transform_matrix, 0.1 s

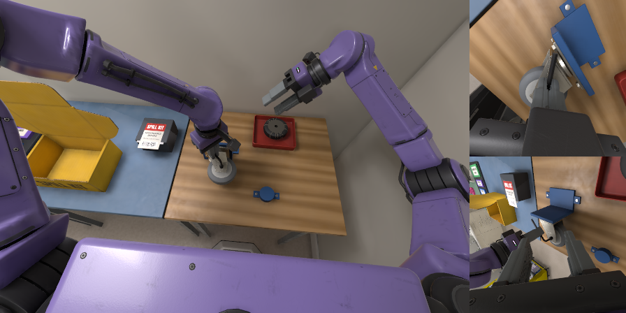R 526 -69 252, -13 69 -71, 12 -70 -71, 49. L 423 102 130, 0 0 -100, 70 -71 0, 5. Base. Head 5 60. Camera 116 6 658, 49 4 -87, 9 -100 0
right matrix: 0.984 0.123 -0.128 0.526 0.177 -0.697 0.694 -0.069 -0.004 -0.706 -0.708 0.252; gripper: 0.049
left matrix: 0.710 0.704 0.001 0.423 0.704 -0.710 0.000 0.102 0.001 0.001 -1.000 0.130; gripper: 0.005
base: 0.000 0.000 0.000
head: 0.087 1.053

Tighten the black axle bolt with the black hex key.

right matrix: 0.984 0.123 -0.128 0.526 0.177 -0.698 0.694 -0.069 -0.004 -0.706 -0.708 0.252
left matrix: 0.814 0.581 0.001 0.428 0.581 -0.814 0.000 0.097 0.001 0.001 -1.000 0.130; gripper: 0.000
